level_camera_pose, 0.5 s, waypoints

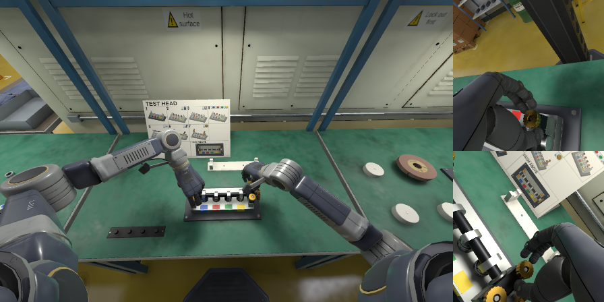R 97 590 340, 1 100 -1, -45 1 89, 32, tips 15 23 124, 24 70 125, 6 70 125, -10 41 60, -22 40 54. L -132 590 279, -1 100 0, -61 0 79, 29, tips 16 -24 124, 24 -68 125, 6 -68 125, -10 -41 57, -22 -41 52. Base. Camera 710, 0 75 66, 100 0 0
R524647335501600499455501589032t500500500i500500500m500500500r500500500l500500500 L467648320499600500439500579029t500500500i500500500m500500500r500500500l500500500 B500500500

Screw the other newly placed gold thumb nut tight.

R524647335500600500401500511032i499500500m500500501r500500504l501500504 L467648320499600500400499493031t499501500i500499500m500499500r500501507l501501506
